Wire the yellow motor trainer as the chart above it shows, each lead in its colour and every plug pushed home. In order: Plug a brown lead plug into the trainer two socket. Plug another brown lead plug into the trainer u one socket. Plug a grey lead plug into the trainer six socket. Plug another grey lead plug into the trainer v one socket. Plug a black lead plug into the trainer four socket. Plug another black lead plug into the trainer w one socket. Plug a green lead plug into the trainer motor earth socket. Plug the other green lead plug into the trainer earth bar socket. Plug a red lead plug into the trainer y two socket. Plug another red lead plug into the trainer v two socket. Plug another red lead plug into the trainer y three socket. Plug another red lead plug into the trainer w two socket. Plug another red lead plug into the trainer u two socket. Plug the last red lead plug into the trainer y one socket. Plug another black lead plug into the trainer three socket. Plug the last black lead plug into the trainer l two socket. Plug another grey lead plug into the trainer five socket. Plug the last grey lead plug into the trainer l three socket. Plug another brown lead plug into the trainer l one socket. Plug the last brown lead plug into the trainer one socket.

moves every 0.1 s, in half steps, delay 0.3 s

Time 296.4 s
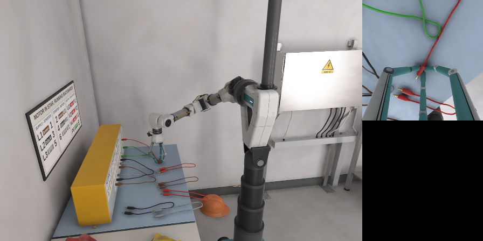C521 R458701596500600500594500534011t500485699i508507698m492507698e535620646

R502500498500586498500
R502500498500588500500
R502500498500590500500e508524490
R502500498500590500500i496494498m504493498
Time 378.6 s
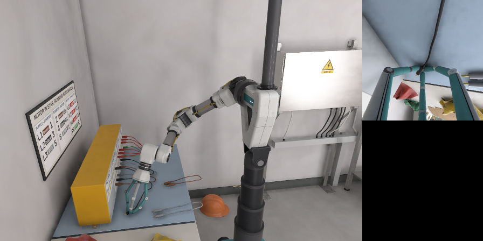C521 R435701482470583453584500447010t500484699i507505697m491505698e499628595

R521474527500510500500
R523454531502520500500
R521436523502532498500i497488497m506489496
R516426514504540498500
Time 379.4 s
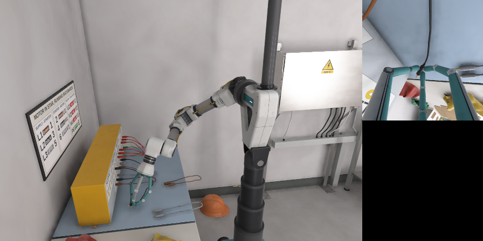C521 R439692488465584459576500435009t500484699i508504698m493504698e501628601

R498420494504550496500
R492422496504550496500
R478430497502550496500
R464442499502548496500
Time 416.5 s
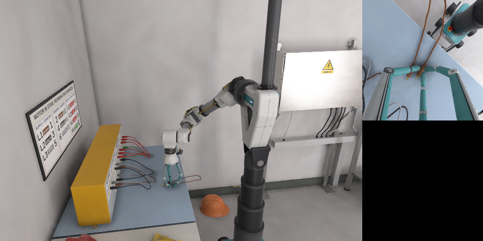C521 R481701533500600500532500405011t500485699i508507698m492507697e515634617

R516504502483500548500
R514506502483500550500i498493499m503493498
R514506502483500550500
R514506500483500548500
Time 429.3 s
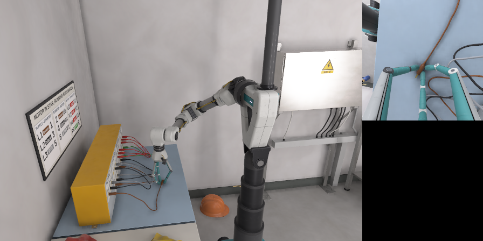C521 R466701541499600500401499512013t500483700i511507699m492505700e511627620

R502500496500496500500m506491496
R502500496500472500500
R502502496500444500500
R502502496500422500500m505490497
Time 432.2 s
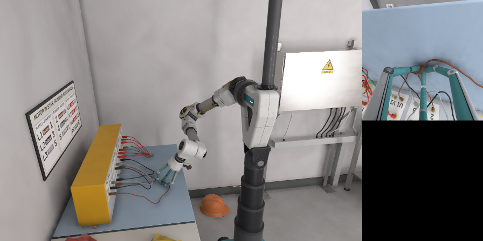C521 R466701540449584521462500408007t500485699i506506697m496505699e508629614

R534430485500490498500m512487493
R526402489500484498500e486462518
R510382490500478496500e479446525
R494372492500474496500e475430529
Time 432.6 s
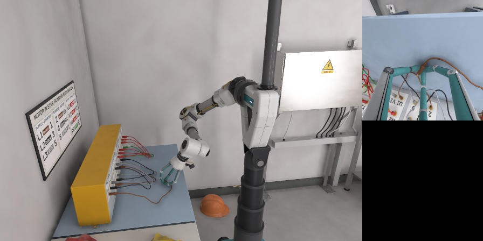C521 R471697538449584519464499407006t500485699i506505697m496505698e508630613

R468378487500472494500m511486494
R438392480500472494500
R411420472500474494500
R389448467500474496500
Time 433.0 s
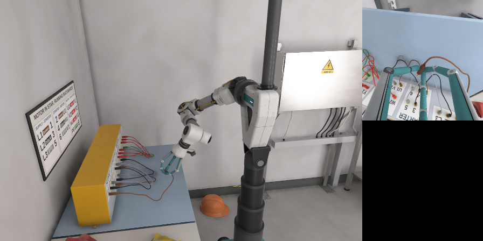C521 R472679536449585513475500403006t500485699i506505697m496505698e505623616

R377472465498474496500
R371486463498472496500t500516495i493490497
R371494463498472496500e478466485
R373498463500472496500
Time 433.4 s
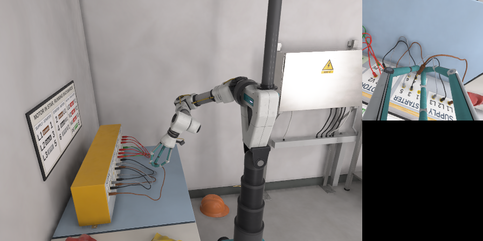C521 R457667531450587505490500400006t500485699i506505697m496505698e500612618

R383504465500476498500m510485493
R399512469500480498500
R425518478
R450524485
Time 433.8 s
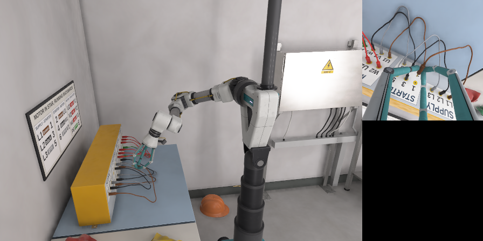C521 R436667525453588498506500400006t500484699i506505698m497505698e496606615

R472522491
hold
hold
hold
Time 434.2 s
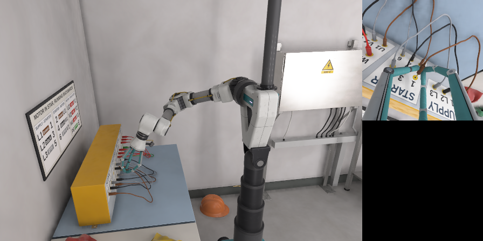C521 R423670521454589494513500401006t500484699i506504698m496504698e493605609

Ri494491496m509485493
R502498498500498500500
hold
hold
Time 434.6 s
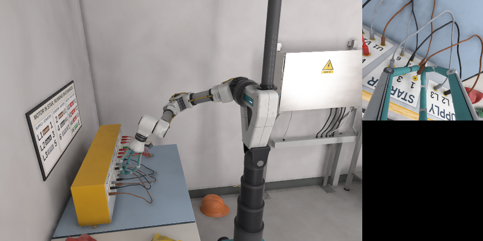C521 R422671521454589494513500401006t500484699i506504698m496504698e493606608

hold
R494498496500500498500
R486498496500500494500t500517494i494491497m508485494
R482496494500500492500
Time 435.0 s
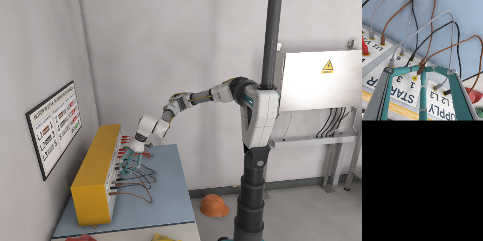C521 R422671521454589494514500401006t500484699i506504697m496504698e493606609

R482496492502500490500
R484496492502500492500
R486498494502500494500
R488500496500500496500
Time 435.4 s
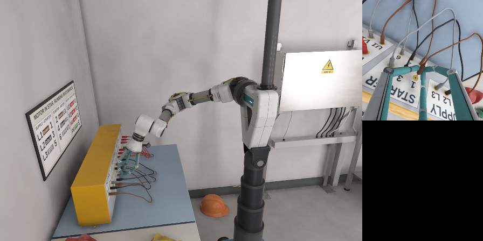C521 R420672521457590494513500401006t500484699i506504697m496504698e493605607

R492502496
R494502496
R494502496500500502500i495491497m507485494
R496500496500500514500
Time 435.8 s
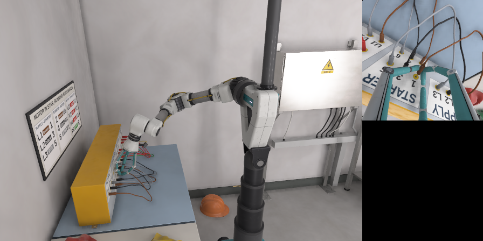C521 R417672520460592494514500401006t500484699i506504697m496504698e491604604

R500500498497500528500
R506498498495500544500e527530539
R508496498493500550500
R506492496
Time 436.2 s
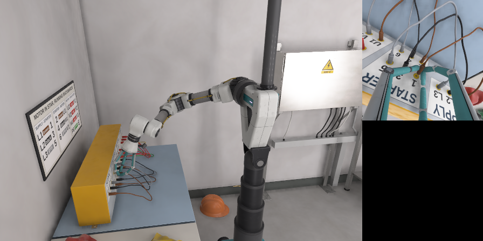C521 R416672520457590494513500401006t500484699i506504697m496504698e491605604

R500492494496500514500
R496492494498500500500
hold
hold
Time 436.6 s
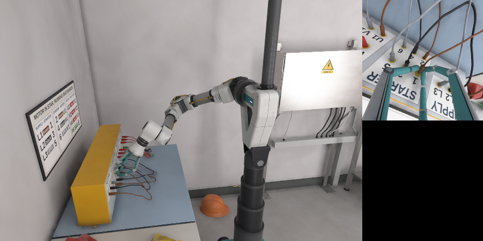C521 R415672520438578492513500401006t500484699i506504697m496504698e495610609

hold
Ri495491497m506486495
hold
Rt500527489i486485493m515480490
R498496496t500534485i478480487m523476484
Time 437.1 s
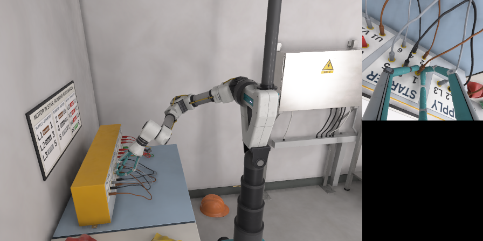C521 R415671519439579492513499401006t500484699i506504697m496504698e495610609

R494496496t500534485i478480487m524475484
R490496496t500531487
R484496494500502500500
R482496494
R482496494500504500500
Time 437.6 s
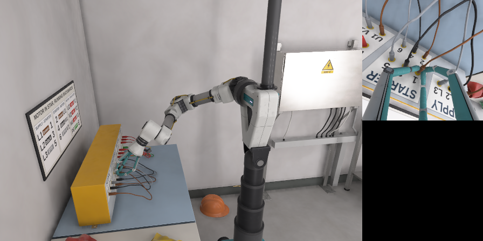C521 R415671519439579492513499401005t500485698i505505697m497504698e495610609

R478494493
R478496493i477480487m520475485
R476496493500502502500
Rt500530488i470484484m528481482
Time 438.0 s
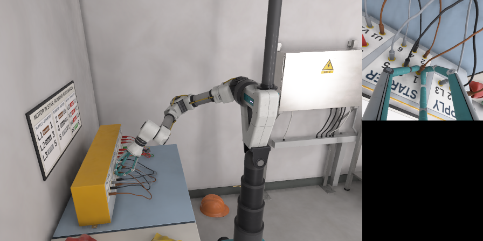C521 R413671519439579492512499401005t500485699i506504697m498504698e494610607

hold
R486496496
hold
hold
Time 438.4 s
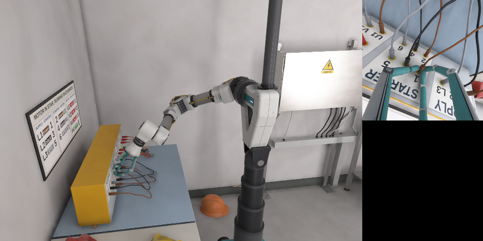C521 R412671519439579494510500401005t500484698i507503697m499503698e494610606

R492496496
R498496496t500522492i477487488m521485487
R500496496t500508498i492495497m507495497
R502496496t500499500i501500500m499500500
R502498496t500499500i501500500m499500500
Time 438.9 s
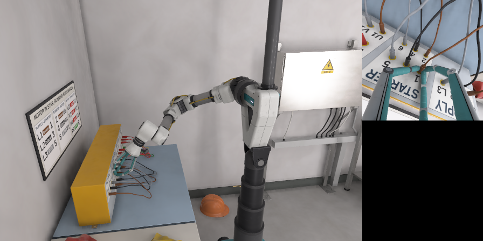C521 R412671519439579494510500400005t500485698i507504697m500504697e494610606

R504496496t500499500i501501500m499501500
R510490498t500499500i501501500m498501500
R516482500t500498500i502502500m497502500
R528468501t500498499i502501500
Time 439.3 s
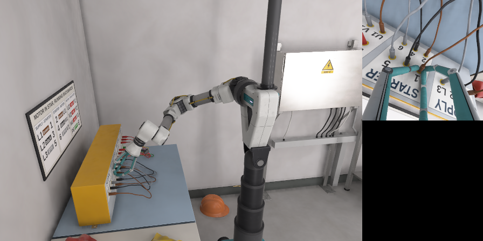C521 R411671519439579493510499401009t500482699i509505698m498505698e494610606

R542454503i503502500m496502500
R566444506502500496500t500500501i504502501m490503501e503474528
R588442510502500490500i504502501m490503501e505470534
R608454515502498484500t500502501m493502501e507472534
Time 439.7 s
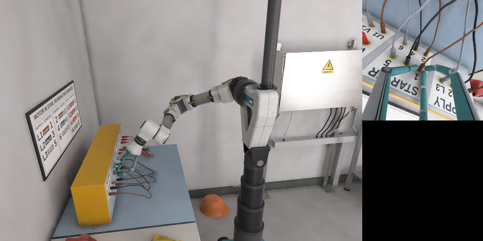C521 R413669519439579493510499401014t500480698i511507698m496507698e494609607

R622466517503498480500t500501500e511478536
R628484517505498476500i501501500m498500500
R632496517505498476500
R632504517505498474500m499500500
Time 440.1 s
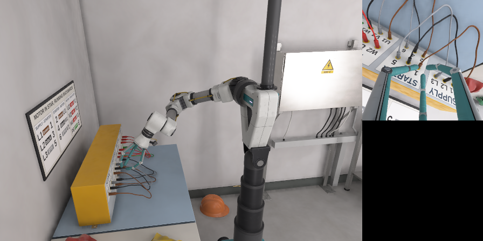C521 R426661520442581493511499401024t500480699i515509699m485510699e495605612

R628506517505498476500
R616506515505498478500
R600506513503498480500
R578504508502498484500
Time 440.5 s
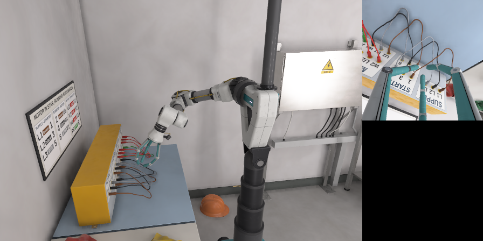C521 R448660523453588494512500401025t500481699i516510699m484510699e497604617

R558502507502498488500
R538500503
hold
hold
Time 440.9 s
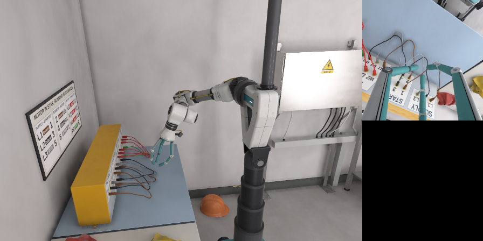C521 R465661526463593495513500401025t500481699i516510699m484510699e499605619

hold
hold
hold
hold
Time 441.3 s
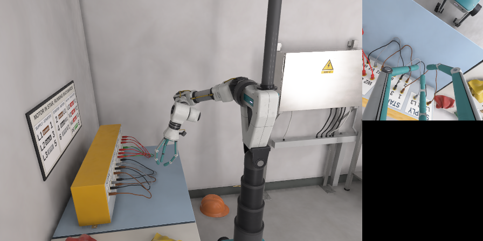C521 R470661527466594495514500401025t500481699i516510699m484510699e499605620

hold
hold
hold
hold
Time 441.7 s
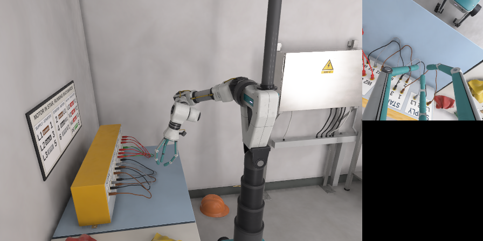C521 R470661527466594495514500401025t500481699i516510699m484510699e499605620

hold
hold
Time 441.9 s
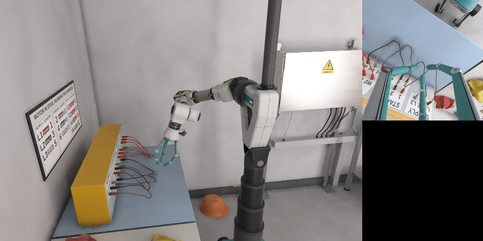C521 R470661527466594495514500401025t500481699i516510699m484510699e499605620

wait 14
R502498498
done
